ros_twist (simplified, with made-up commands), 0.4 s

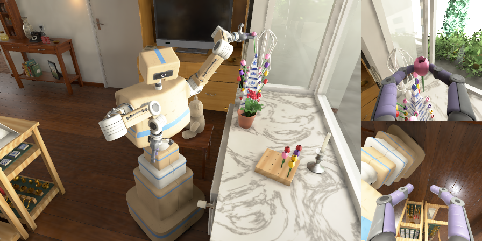R 245 -207 236, -15 -5 -99, 62 -78 -5, 36, tips 0 -27 146, 0 26 147. L 86 802 633, 25 96 -9, 97 -26 -2, 25, tips 0 21 145, 0 -21 146. Base. Camera 1056 -715 1110, -63 54 -56, 66 75 -2

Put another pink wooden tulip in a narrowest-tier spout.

right_twist: {linear: {x: 0.000, y: 0.000, z: 0.000}, angular: {x: 0.00, y: 0.00, z: 0.00}}
right_gripper: {position: 0.036}
right_thumb: {thumb_x: 0.000, thumb_y: 0.000, thumb_z: 0.000}
right_index: {index_x: 0.000, index_y: 0.000, index_z: 0.000}
left_twist: {linear: {x: -0.191, y: 0.112, z: -0.067}, angular: {x: -0.29, y: -0.29, z: 0.50}}
left_gripper: {position: 0.010}
left_thumb: {thumb_x: 0.000, thumb_y: 0.000, thumb_z: 0.000}
left_index: {index_x: 0.000, index_y: 0.000, index_z: 0.000}
cmd_vel: {linear: {x: 0.000, y: 0.000}, angular: {z: 0.000}}
